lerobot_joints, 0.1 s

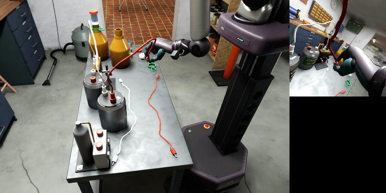R joints 1 57 20 123 64 -86 -2, 489 -59 283, 40 -40 -82, 42 -71 56, 3, tips 15 33 124, 16 59 125, 7 44 63, -10 42 56, -22 42 51. Torso joints 896. Base. Camera 754 671 726, -24 -72 -65, -95 32 0
{"j1.pos": 1.2, "j2.pos": 56.7, "j3.pos": 20.4, "j4.pos": 123.4, "j5.pos": 64.3, "j6.pos": -85.7, "j7.pos": -2.0, "grip.pos": 4, "thumb_x.pos": 15.4, "thumb_y.pos": 33.0, "thumb_z.pos": 123.9, "index_x.pos": 15.7, "index_y.pos": 58.9, "index_z.pos": 125.2, "middle_x.pos": 6.6, "middle_y.pos": 44.2, "middle_z.pos": 62.9, "ring_x.pos": -10.4, "ring_y.pos": 41.9, "ring_z.pos": 55.8, "little_x.pos": -22.0, "little_y.pos": 41.8, "little_z.pos": 50.6, "t1.pos": 896.3, "forward.pos": 0.0, "left.pos": 0.0, "turn_left.pos": 0.0}

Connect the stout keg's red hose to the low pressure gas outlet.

{"j1.pos": -4.4, "j2.pos": 59.6, "j3.pos": 21.7, "j4.pos": 117.4, "j5.pos": 62.4, "j6.pos": -91.2, "j7.pos": 4.3, "grip.pos": 0, "thumb_x.pos": 19.4, "thumb_y.pos": 66.4, "thumb_z.pos": 108.0, "index_x.pos": 22.6, "index_y.pos": 26.6, "index_z.pos": 108.2, "middle_x.pos": 6.5, "middle_y.pos": 44.1, "middle_z.pos": 62.8, "ring_x.pos": -10.6, "ring_y.pos": 42.1, "ring_z.pos": 55.6, "little_x.pos": -21.6, "little_y.pos": 41.8, "little_z.pos": 50.4, "t1.pos": 896.1, "forward.pos": -0.1, "left.pos": 0.0, "turn_left.pos": 0.0}
